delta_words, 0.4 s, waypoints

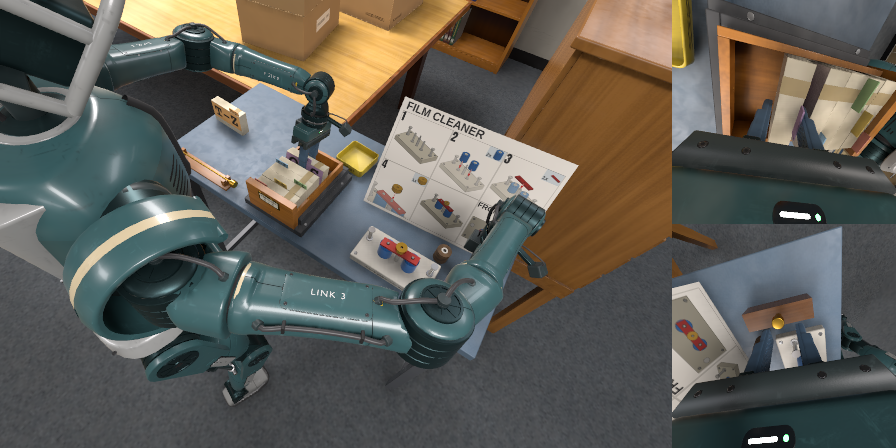R 349 659 320, -1 100 -2, -57 -2 -82, 33. L -32 679 646, -13 97 -21, -54 -25 -80, 33. Base. Camera 771, 6 83 55, 100 -7 0

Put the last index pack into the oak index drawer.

L left 2 up 30 away 3 open 15 B500500500
